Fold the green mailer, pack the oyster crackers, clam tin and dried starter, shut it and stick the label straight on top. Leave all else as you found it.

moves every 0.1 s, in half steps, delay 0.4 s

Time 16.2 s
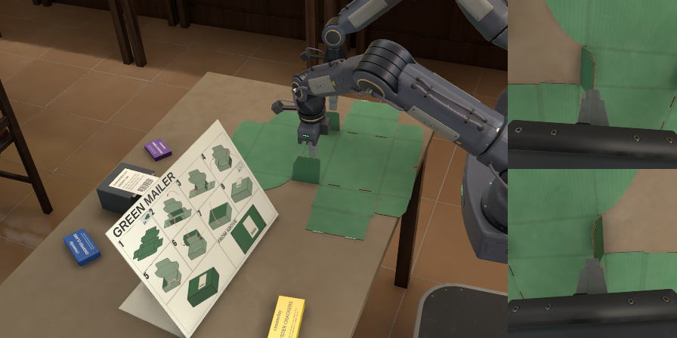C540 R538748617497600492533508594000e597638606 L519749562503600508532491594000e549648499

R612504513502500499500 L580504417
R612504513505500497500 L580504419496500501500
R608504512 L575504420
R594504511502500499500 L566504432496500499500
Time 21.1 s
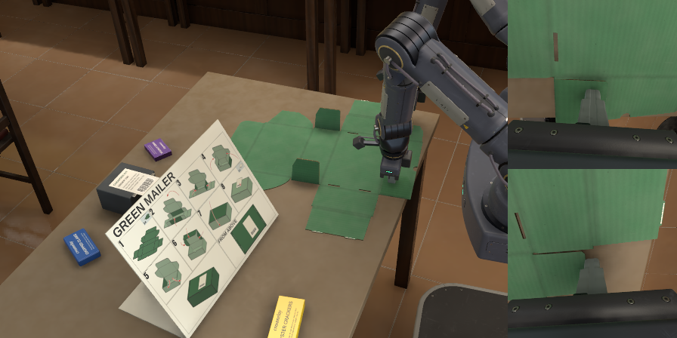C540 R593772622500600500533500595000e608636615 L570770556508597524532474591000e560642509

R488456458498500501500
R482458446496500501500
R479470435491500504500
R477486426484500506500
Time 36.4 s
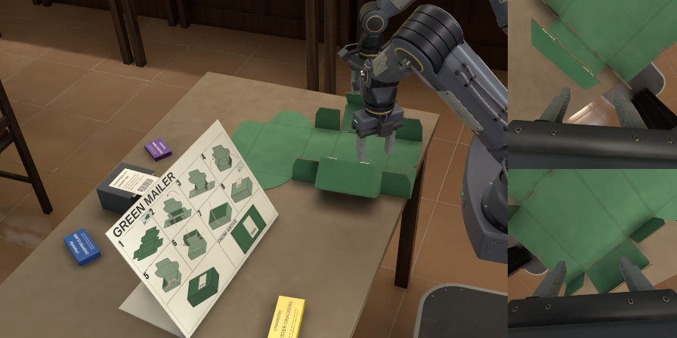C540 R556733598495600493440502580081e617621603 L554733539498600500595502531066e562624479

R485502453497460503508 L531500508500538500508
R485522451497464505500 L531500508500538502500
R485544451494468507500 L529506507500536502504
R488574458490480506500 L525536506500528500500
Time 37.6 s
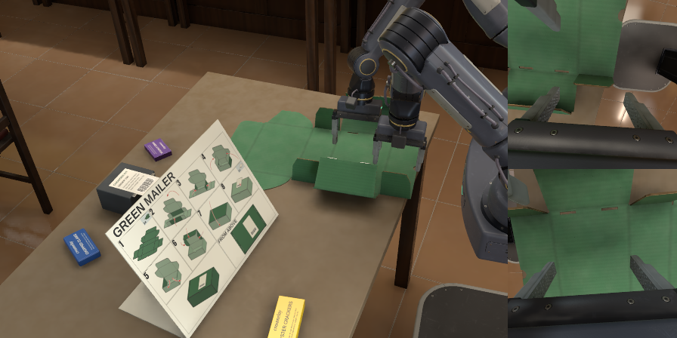C540 R548755574493597478405500533109e599638608 L569748543497600501594503467095e558631491

hold
R502522499 L502524500e489518512
R502546499 L502548500
R502560500500498500500 L502560499
R502554500 L502552500
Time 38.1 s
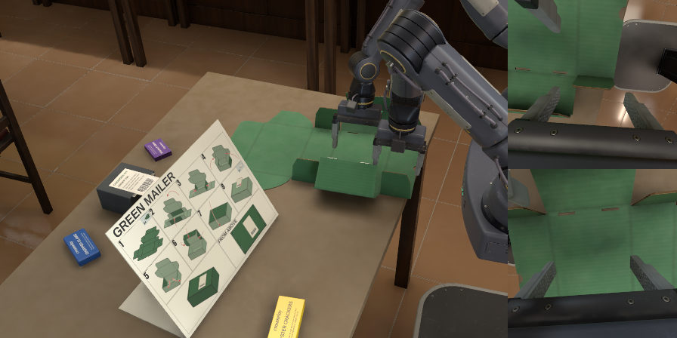C540 R548756574492597477406500533109e598639608 L569749543497600501594503467095e558632492

R502540499 L504532499
R502526499 L502512499
R500522498
R502520499
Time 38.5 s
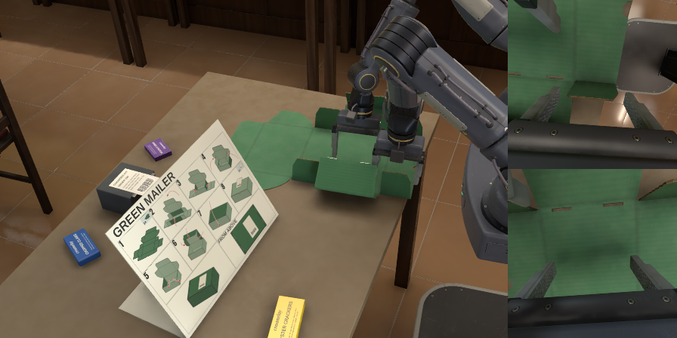C540 R548766574492597477405500532109e594644608 L569759543497600501594503467095e556637497

R500518500 L493498502
L485498504
L480488505501500502500
L482476506
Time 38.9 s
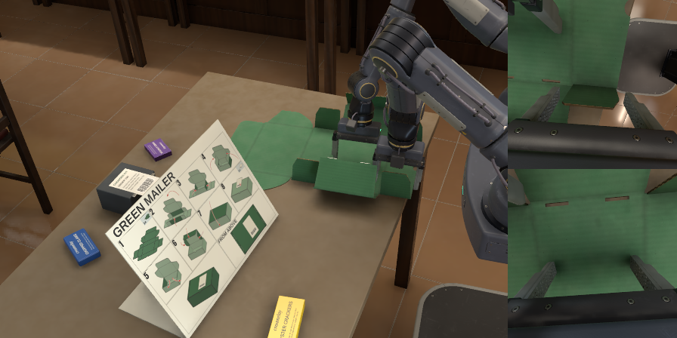C540 R548771574492597477405500532109e591649608 L569762543497600501594503467095e556639500

L480466507503500505500
L473464508502498507500
L467464510502498509500
R502518499 L462468513502500509500
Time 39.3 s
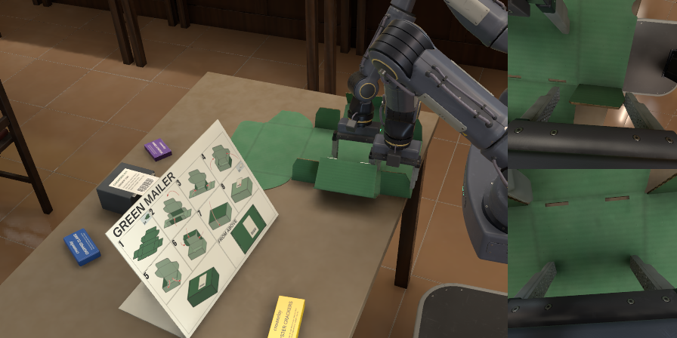C540 R548771574492597477405500532109e590649608 L566760544496600501594504467095e555640499

L455472516504500509500
L449476516
L447484516502500507500
L446490518
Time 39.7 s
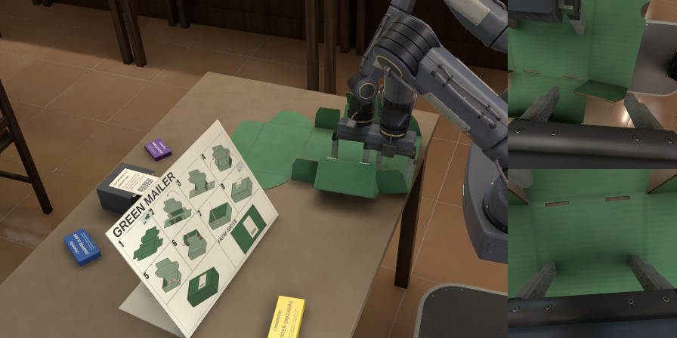C540 R548771574492597477405500532109e590649608 L562753546493600502594508468096e556636495

L446498518
L449506516
L453512515500500500500
L457516514
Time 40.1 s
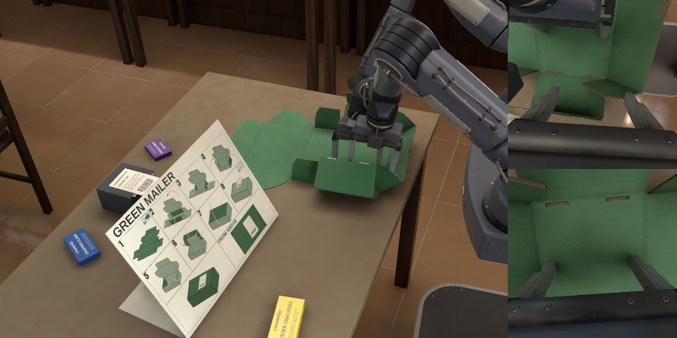C540 R548771574492597478405500532109e590649608 L553749549490599504594511467095e555635492

L465518510500500500500
L474520506500500500500
L485518503
L496516501
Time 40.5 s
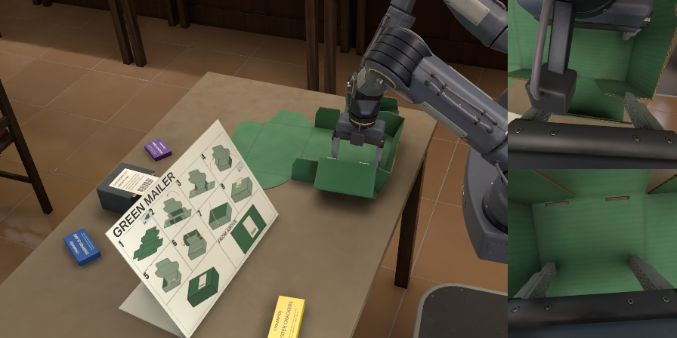C540 R548771574492597477405500532109e590649608 L543749552491600503594509468095e552639491

L502514499500500502500
hold
hold
R503492503502500499500
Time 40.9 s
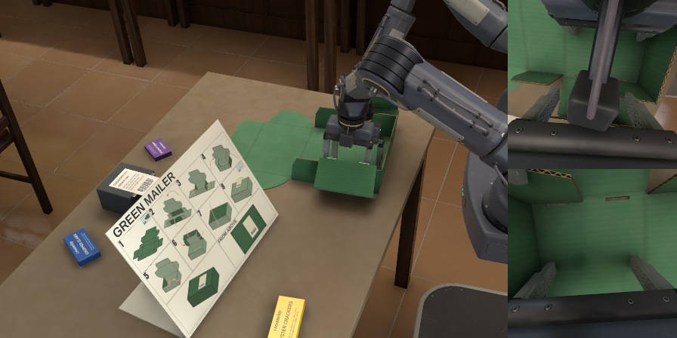C540 R548771574492597478405500532109e590649608 L538751554492600503594508468094e549643492

R504464509505500497500
R506424516509500498500 L505510497
R510398519511500498500
R512390519513500497500
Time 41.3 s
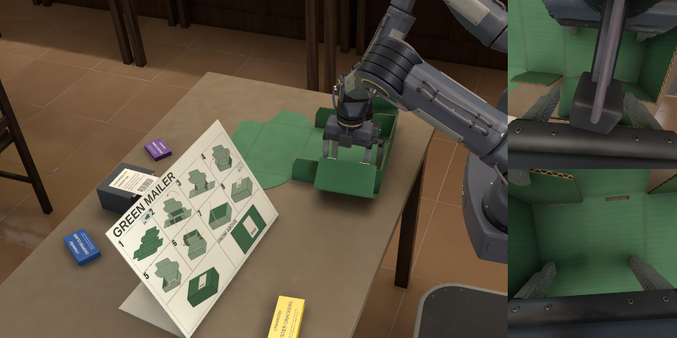C540 R548771574492597478405500532109e590649608 L538751554493600502594507467094e549644492

R522398520516502494500
R558438514518500492500
R588480511520500493500
R572526507516500494500
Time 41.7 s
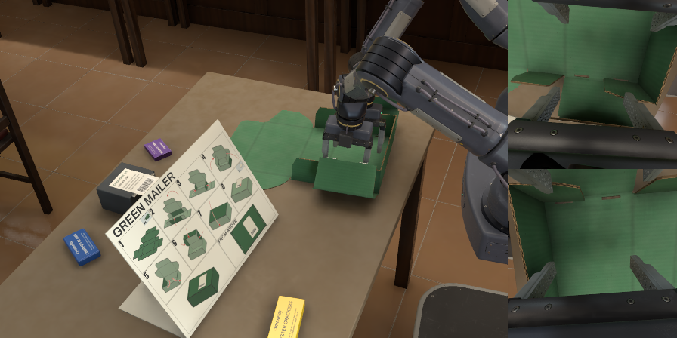C540 R549755578494599484405500533109e597638606 L538751554493600502594507467094e549644492

R538556505509500496500
R498578508505500497500
R479584509
R473582510
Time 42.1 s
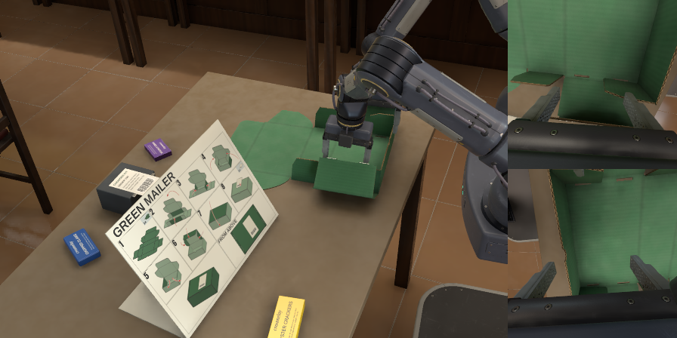C540 R562745581499600497406500533109e607625600 L538751554493600502594507467094e549644492

R478570507500500500500
R487552503
R496536501500500500500
R498526501
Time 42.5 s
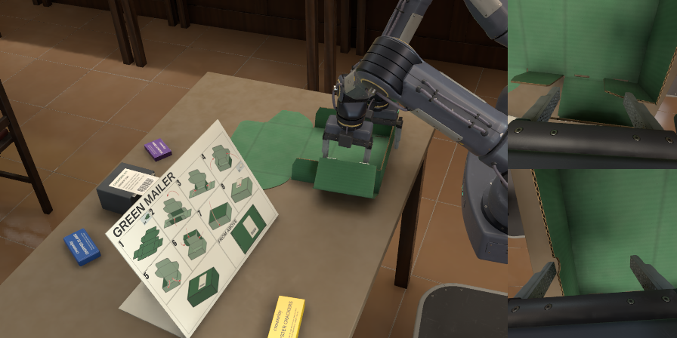C540 R561761583500600500406500533109e597632597 L538751554493600502594507467094e549644492

R498522500 L505506497
R498516500 L503486497e500494492
R500516500 L496462499e502486482
L471446507500500498500
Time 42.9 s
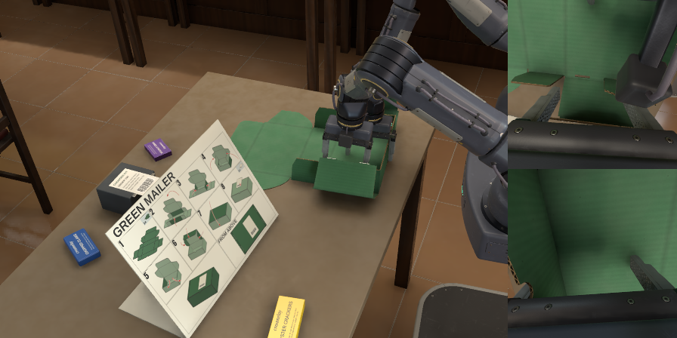C540 R558771584501600500406501533109e588641597 L538751554493600503594508468094e549644492

L448450518499502494500
R500514500 L424476527496502491500
L412502532495500488500
L412526530495500488500
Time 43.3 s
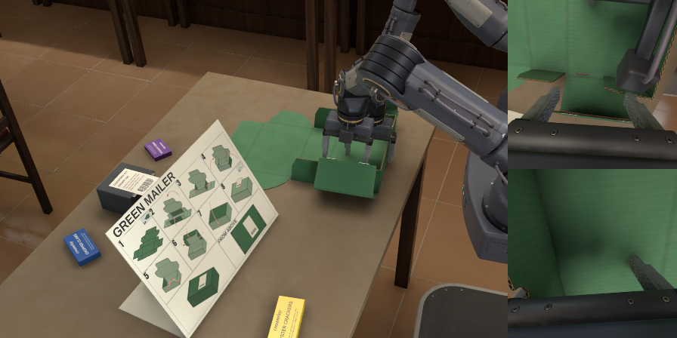C540 R558772584498600501406498533109e587641596 L537746554492600503594508467095e549642490

L426538525496500491500
L455556516
L482570508
L498570501
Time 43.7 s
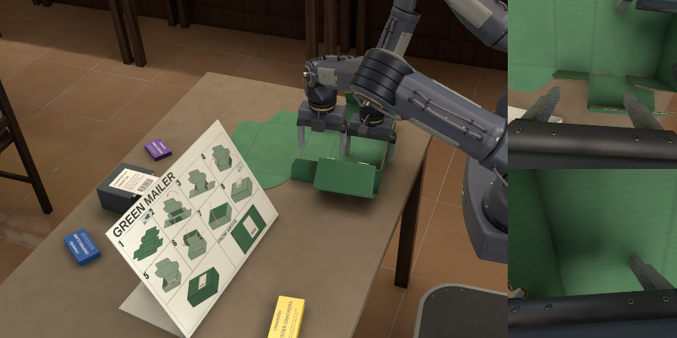C540 R558772584498600501406498533109e587641596 L521743560500600500594500467095e545649492

L502558499
L509534496
L516510494
L518488492500500498500
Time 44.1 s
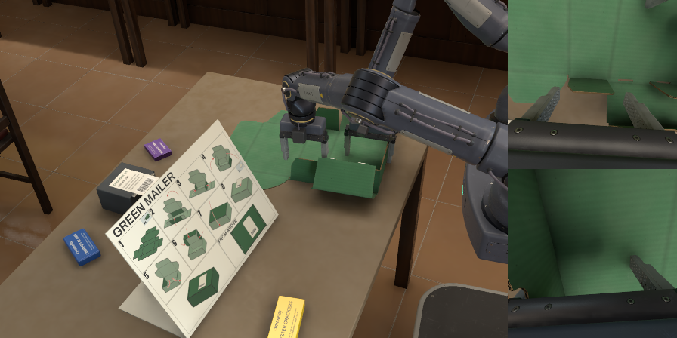C540 R558772584498600501406498533109e587641596 L513755562503600498594496467095e542664499

L520476493499500496500
L527472492498500493500
L531468491498500493500
L536468488498500491500e500480484
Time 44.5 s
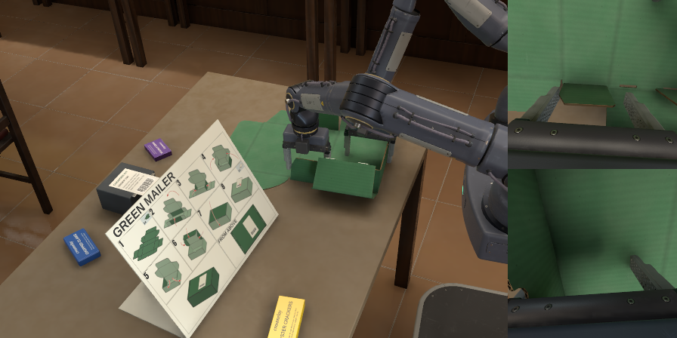C540 R558772584498600501406498533109e587641596 L514761562502600499594497467095e542667499

L540470487498500491500e500480482
L549478483496500491500e500482484
L554480482496502491500e501478486
L557488479496502491500
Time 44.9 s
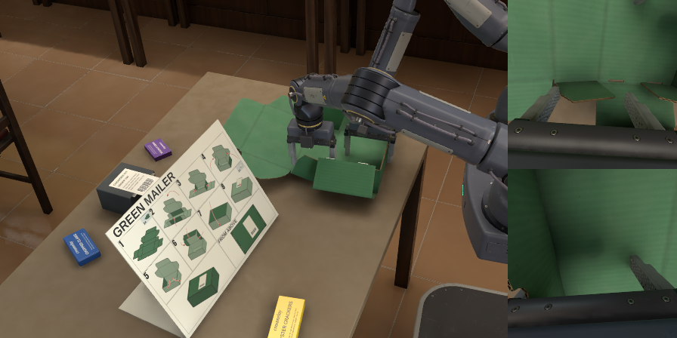C540 R558772584498600501406498533109e587641596 L518755560505600498594494467096e542662497

L554496480
L538502487
L520506493
hold
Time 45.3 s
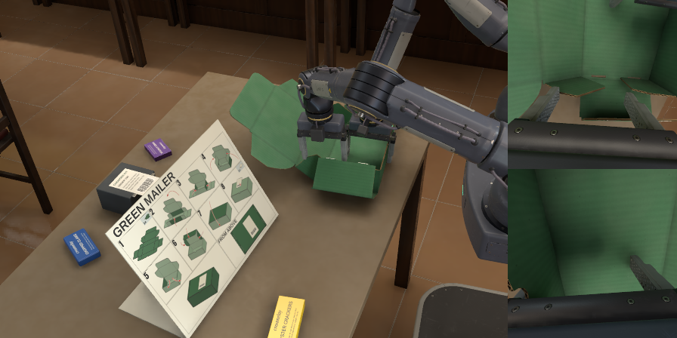C540 R558772584498600501406498533109e587641596 L526749558509600497594491467096e543656493

hold
L525508490
L541512483
L547518483499500504500
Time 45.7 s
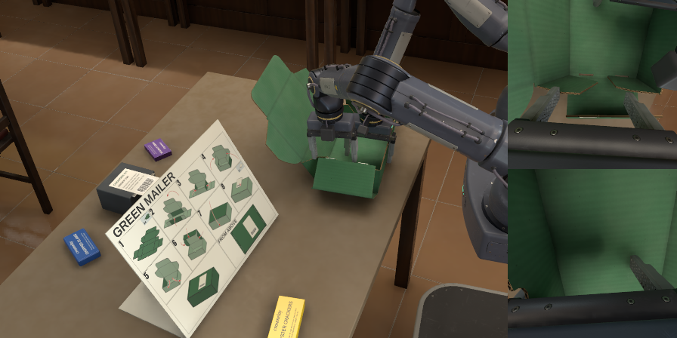C540 R558772584498600501406498533109e587641596 L531748556509600497594490467095e543652491

L545524484502500511500
L537526484503500511500
R504510499 L528526488504500509500
R507488498 L516524492
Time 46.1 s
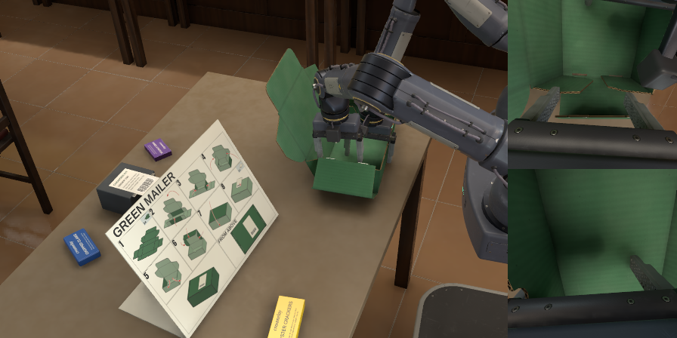C540 R558772584498600501406498533109e587641596 L536748554509600497594491467095e544651490

R511458497 L508522494
R509420496499500498500
R507396496
R502386499
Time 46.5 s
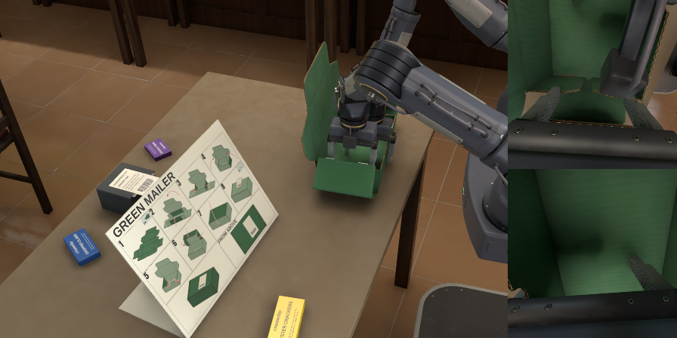C540 R558772584498600501406498533109e587641596 L542752552498600501594502467094e547645491

R502386500499502498500
R502396509496512499500
R502414517492522500500 L501520496
R503450523487530501500
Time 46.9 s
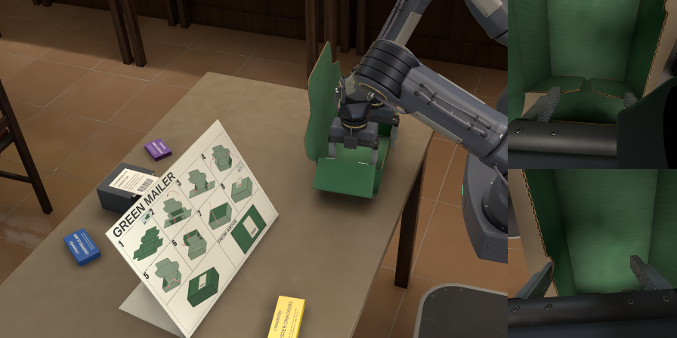C540 R559755584499600500406499533109e597632598 L543752552500600501594500467094e547645491

R503478530485536501500
R503496532485538501500
R503496532487538501500
R503496530487538501500
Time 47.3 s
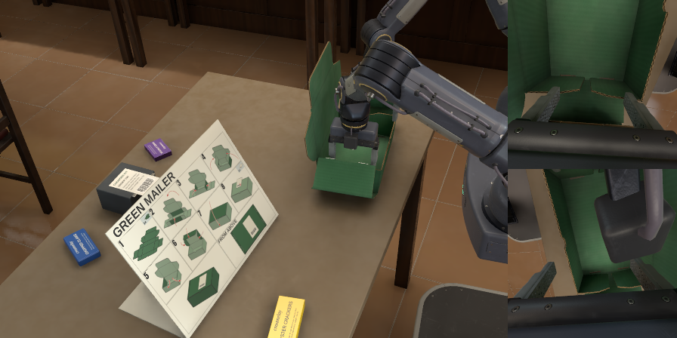C540 R559735586499600496410501543109e612621600 L543752552500600501594500467094e547645491

R503498530485538501500
R501498531485538501500
R500496533487538501500
R503496532487536501500
